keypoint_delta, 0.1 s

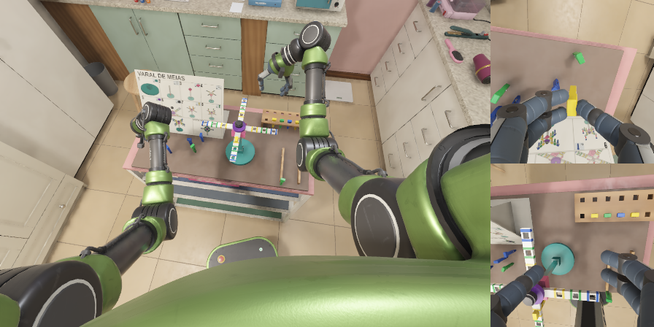R 108 596 617, -14 99 6, 99 15 -8, 65, tips 0 -42 145, 12 41 147, -12 41 147. L -397 744 470, -16 98 11, -98 -17 9, 7, tips 0 12 145, 12 -12 146, -12 -12 146. Base. Camera 934, 0 90 44, 100 0 0

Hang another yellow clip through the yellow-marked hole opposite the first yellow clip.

R500500500495500501504501501t500499500i500501500m500501500 L500500500507502500493499502t500492497i500507498m500507498 B491445525
